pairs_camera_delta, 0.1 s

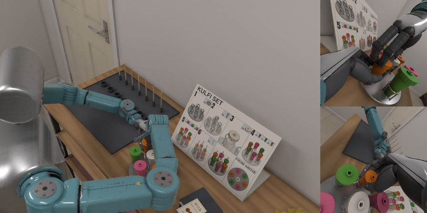R -56 146 1285, 0 75 66, -33 -62 71, 41, tips 16 19 124, 22 74 125, 4 76 125. L -53 176 1323, -1 88 -47, -100 -1 0, 16, tips 17 -25 124, 16 -67 125, 7 -44 63. Base. Camera 1083, 1 -74 -67

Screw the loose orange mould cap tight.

R: position x=+0 y=+0 z=+1 rotation rx=+0.4 ry=+14.9 rz=+13.4 grip=-15 thumb thumb_x=+1 thumb_y=+18 thumb_z=-3 index index_x=-1 index_y=-13 index_z=-2 middle middle_x=+0 middle_y=-9 middle_z=-2 | L: position x=+0 y=+0 z=+0 rotation rx=+0.1 ry=+0.0 rz=+0.0 grip=-15 thumb thumb_x=+1 thumb_y=-22 thumb_z=-7 index index_x=+2 index_y=+22 index_z=-8 middle middle_x=+0 middle_y=+0 middle_z=+0 | base forward=+0 left=+0 turn_left=+0.0
